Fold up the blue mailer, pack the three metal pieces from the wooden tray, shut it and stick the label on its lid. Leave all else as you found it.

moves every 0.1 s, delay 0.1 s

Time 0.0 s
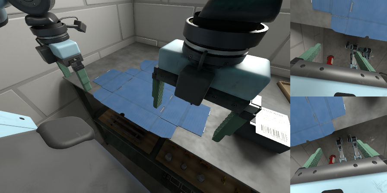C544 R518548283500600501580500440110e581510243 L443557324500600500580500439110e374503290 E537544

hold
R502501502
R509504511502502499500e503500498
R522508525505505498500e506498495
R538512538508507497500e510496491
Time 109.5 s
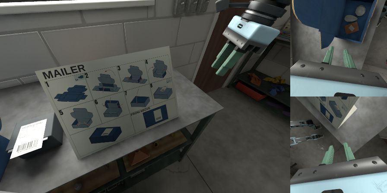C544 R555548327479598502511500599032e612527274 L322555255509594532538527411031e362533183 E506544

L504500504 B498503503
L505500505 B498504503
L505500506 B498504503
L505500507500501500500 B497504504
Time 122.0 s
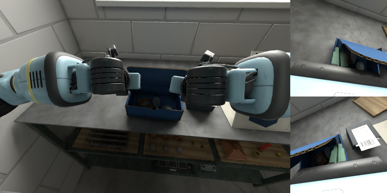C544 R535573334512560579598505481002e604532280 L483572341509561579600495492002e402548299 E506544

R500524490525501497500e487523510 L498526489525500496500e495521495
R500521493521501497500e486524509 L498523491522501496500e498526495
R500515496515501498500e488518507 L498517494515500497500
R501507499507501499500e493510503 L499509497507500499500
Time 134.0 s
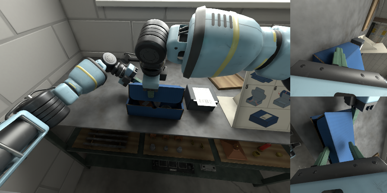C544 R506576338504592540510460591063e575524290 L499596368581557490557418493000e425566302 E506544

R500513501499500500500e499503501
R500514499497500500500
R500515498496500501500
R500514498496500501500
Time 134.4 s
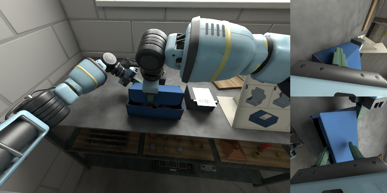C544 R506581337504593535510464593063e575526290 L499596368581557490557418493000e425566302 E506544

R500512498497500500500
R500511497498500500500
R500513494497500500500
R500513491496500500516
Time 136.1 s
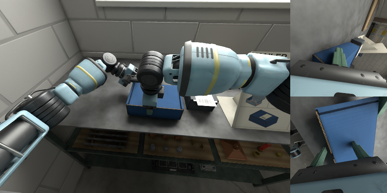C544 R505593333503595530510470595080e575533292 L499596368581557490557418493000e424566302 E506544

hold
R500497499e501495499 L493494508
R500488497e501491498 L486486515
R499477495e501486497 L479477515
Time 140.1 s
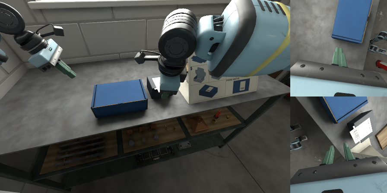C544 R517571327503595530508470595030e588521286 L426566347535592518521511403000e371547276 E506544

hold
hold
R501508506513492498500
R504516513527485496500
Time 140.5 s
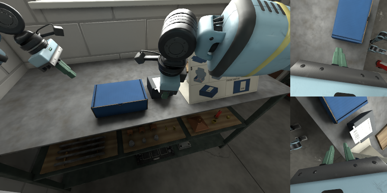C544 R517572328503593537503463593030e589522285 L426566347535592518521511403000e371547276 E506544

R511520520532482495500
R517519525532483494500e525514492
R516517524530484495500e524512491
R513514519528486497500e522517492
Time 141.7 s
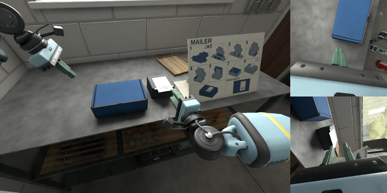C544 R527580335476507597498400507030e613551275 L426566347535592518521511403000e371547276 E506544

hold
hold
hold
R500500501
R500501501
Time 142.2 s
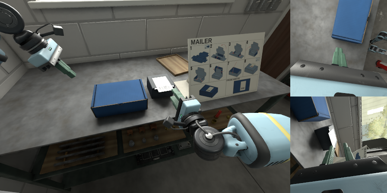C544 R527579335476507597498400507030e613551275 L426566347535592518521511403000e371547276 E506544

R500501501
hold
hold
R498510511
R495520522
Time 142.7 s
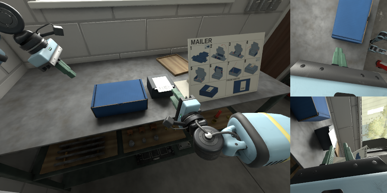C544 R527580336476507597498400507030e612552275 L426566347535592518521511403000e371547276 E506544

R493521530e486510509
R493516533500501501500e483506511
R493510530e485503510
R494505525e488501508
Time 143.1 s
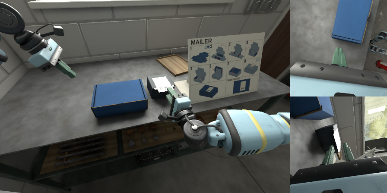C544 R524588349477507597498400507030e605556279 L426566347535592518521511403000e371547276 E506544

R496501515
hold
hold
R501500499500500500470
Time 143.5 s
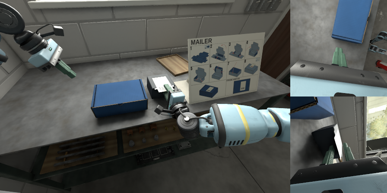C544 R523589354477507597498400507030e603556281 L426566347535592518521511403000e371547276 E506544

hold
R500500500
hold
hold
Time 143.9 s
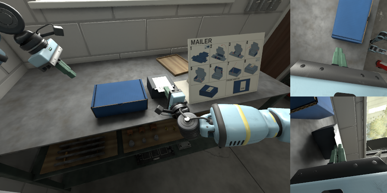C544 R523589354477507597498400506000e604556281 L426566347535592518521511403000e371547276 E506544

hold
hold
hold
R500499499 L507500503
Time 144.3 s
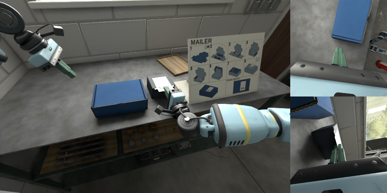C544 R523589354477506597498400506000e604556281 L426566347535592518521511403000e371547276 E506544

R500496497 L514501505
R501492494 L519501506
R502487492 L521500507
R503476488 L525500509
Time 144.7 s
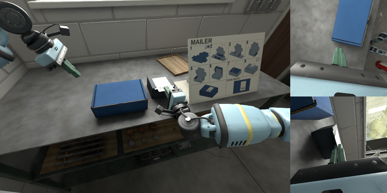C544 R523587352477507597498400507000e605554280 L432566349535592518521511403000e375547281 E506544

R502468486e509480496 L528501510
R489470493503499501500e498485503 L532502511
R472475501507497501500e481495512 L534502512
R456476505509497502500e469501519 L535502513
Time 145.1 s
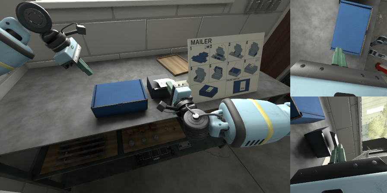C544 R522576348476505597499400505000e606549280 L443566353535592518521511403000e381547287 E506544

R447473503510497503500e458501522 L534502513
R440477498508498502500e450502522 L533501511
R439485494504500500500e443501520 L531500510
R444506492492504498500e442503516 L527501509
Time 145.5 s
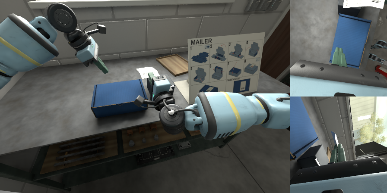C544 R500565349472492596502400492000e589549288 L458567358535592517521510403000e393547294 E506544

R451524492481506496500e446505510 L523502508
R460527490479504495500e456505505 L520500507
R471521490483502496500e469503502 L517500506
R485512494490501498500e484501501 L511501504
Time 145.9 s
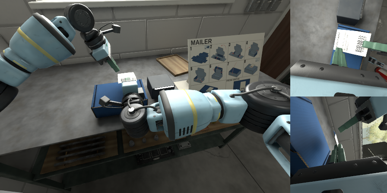C544 R478573345479515597496401515000e563552293 L470568362535592517521510403000e403546300 E506544

R495503498
hold
hold
hold
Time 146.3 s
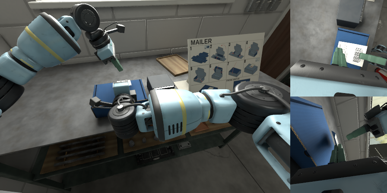C544 R475575344480521596496402520000e562551293 L472568363535592517521510403000e404545300 E506544

R500507498 L500507498
R499515496 L501514497
R499518495 L501517497
R500515495 L501516497500501500500
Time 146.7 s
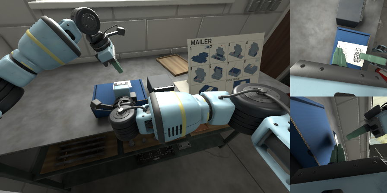C544 R475579343479521596495402520000e561555293 L472571362535592518522510403000e403548299 E506544

R501513495 L501516497
R501512495 L501515497
R501510496 L501516496
R501507498 L501516497
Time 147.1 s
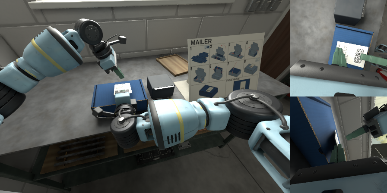C544 R475584341480521596496402520000e561558293 L472578361535592517521510403000e401552298 E506544

L501521497
L501523497e495508497
Re499497501 L500520498
L500513500
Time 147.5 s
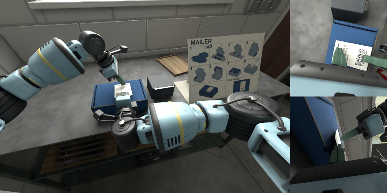C544 R475586341479521596496402520000e561558292 L473586359535592517521510403000e400555298 E506544

L500510500
hold
hold
R500499499500500501510
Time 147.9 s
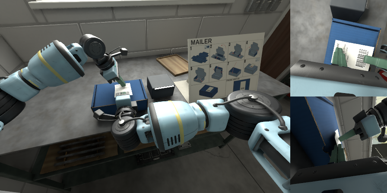C544 R475585341480521596495402520000e561557293 L473587359536592518521511403000e399555297 E506544

R500497498500500501509
R500497497
R501498495
R504498485
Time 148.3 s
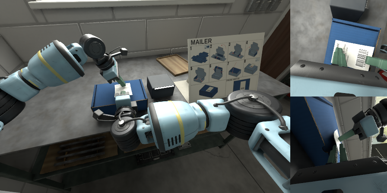C544 R475585340479521596496402520008e561557293 L473587359536592518521511403000e399555298 E506544

R506497474 L500508500
R506493473e502497500 L500498498
R505489479 L501488493499500501500
R504486481 L504487483
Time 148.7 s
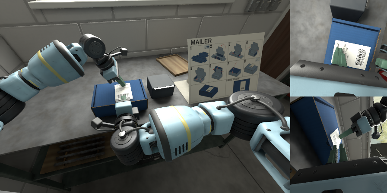C544 R477583331479521596496402520008e562557293 L473587359535592518521511403000e399555297 E506544

R504486480 L505494476
R504486480 L504506480
R503488483500500499500 L502513490
R502493490 L501515497
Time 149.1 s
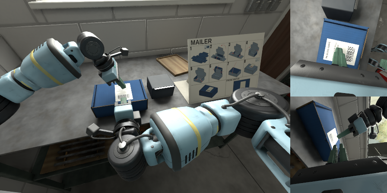C544 R479576321479521596496402520008e563555293 L474586351535592518521511403000e396556296 E506544

L501512499
hold
L500507499
L501498497
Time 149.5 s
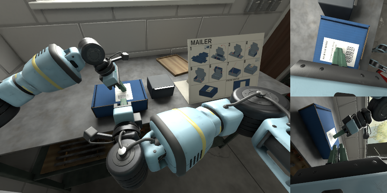C544 R480575320480521596495402520008e563555293 L474588350535592518521511403000e396557295 E506544

L502489492
L505487482
L506494474
L504506479
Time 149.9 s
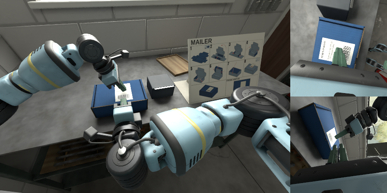C544 R480575320480521596495402520008e562555293 L476584345535592518521511403000e394556294 E506544

R500500500 L502512490
L501514497
L500511499
L500508499
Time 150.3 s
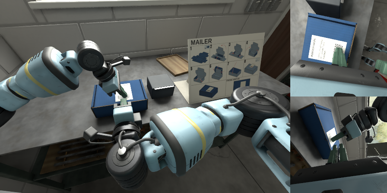C544 R480575320480521596495402520008e563555293 L477588340535592518521511403000e393558293 E506544

hold
hold
R500500501500500500540 L499494499e500492502
R500500501500500500540e498497500 L495480498499500501540
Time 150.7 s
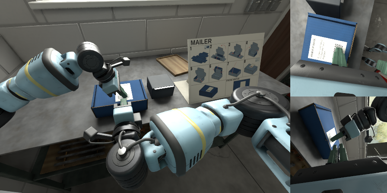C544 R480575320480521596495402520008e562555293 L477588340535592518521511403000e393558293 E506544

R500500500500500500540 L482469493500500500540
R499500499500500500534 L468468486500500500540
L457472482499500500540
L454474481499500500540
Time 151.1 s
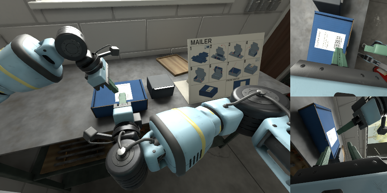C544 R480575319479521596495402520061e562554293 L467576336534592518521511403007e387552291 E506544

L454475481500500500540
L456477481500501500531
L462480484
L471485487499500500500
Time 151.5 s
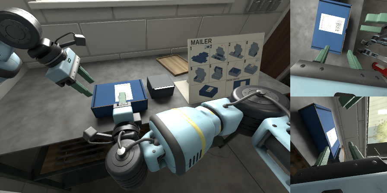C544 R480575319480521596495402520060e562554293 L446565327535592518520511403060e371548276 E506544

L484492493
hold
hold
hold
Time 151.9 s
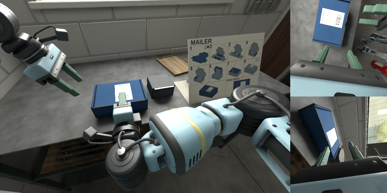C544 R480575319480521596495402520060e562554293 L442563325535592517521510403060e368547273 E506544

hold
hold
hold
R500499499
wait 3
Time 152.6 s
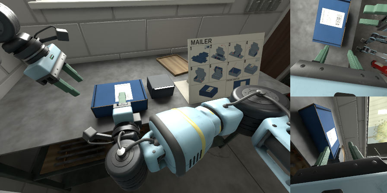C544 R480575319480521596495402520060e562554293 L442563325534592517521510403060e368547273 E506544

hold
hold
hold
hold
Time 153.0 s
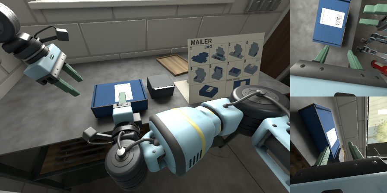C544 R480575319480521596495402520060e562554293 L442563325534592517521510403060e368547273 E506544

hold
hold
hold
hold
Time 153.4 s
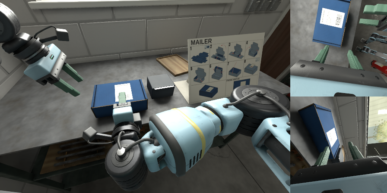C544 R480575319480521596495402520060e562554293 L442563325534592517521510403060e368547273 E506544

done
